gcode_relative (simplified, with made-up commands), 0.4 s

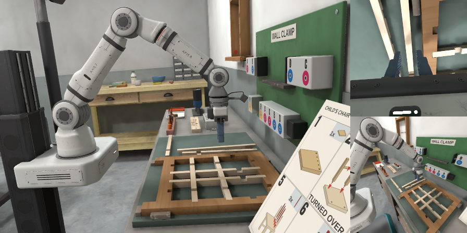R 624 -23 87, 0 0 -100, -1 -100 0, 29. Camera 548 -1002 383, -9 97 -21, 99 7 -8

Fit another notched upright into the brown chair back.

G91 G1 X0.3 Y-0.2 Z-30.3
